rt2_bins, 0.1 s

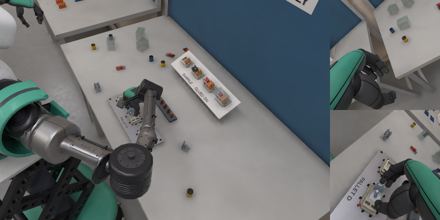R 382 -212 55, -3 1 -100, 24 97 0, 34, tips 15 22 124, 23 71 125, 6 72 125, -10 40 66, -21 39 60. L 376 412 186, 1 0 -100, -97 26 -1, 39, tips 15 -20 124, 21 -74 125, 4 -74 125, -12 -75 122, -28 -77 109. Base. Camera -35 -720 846, 49 40 -77, 65 -76 2

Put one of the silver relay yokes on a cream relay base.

0 127 129 128 126 122 126 164 128 128 128 128 128 128 128 128 128 128 128 128 128 128 128 128 128 128 128 128 128 150 128 128 128 128 128 128 128 128 128 128 128 128 128 128 128 128 128 128
